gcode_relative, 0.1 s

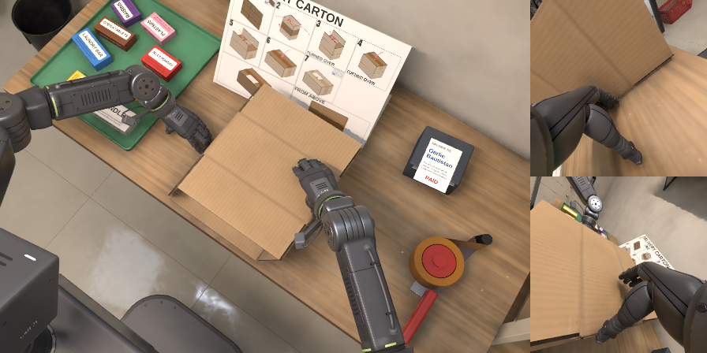R 524 -124 188, 12 17 -98, 56 80 21, 81, tips 11 -12 102, 18 89 104, 3 90 105, -11 90 102, -24 88 86. L 522 215 14, 1 2 -100, -10 100 2, 81, tips 13 10 103, 18 -87 105, 3 -88 106, -11 -91 102, -24 -88 86. Base. Camera 188 -262 1182, 30 21 -93, 58 -82 0

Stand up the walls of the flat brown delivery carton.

T1 G91 G1 X0.3 Y7.9 Z-0.1 A-1.3 B0.8 C0.0 S74.7
T1 M100 (thumb) 1.3 0.4 0.5
T2 G91 G1 X0.1 Y0.4 Z-0.2
T2 M100 (index) 0.1 -0.9 -0.4
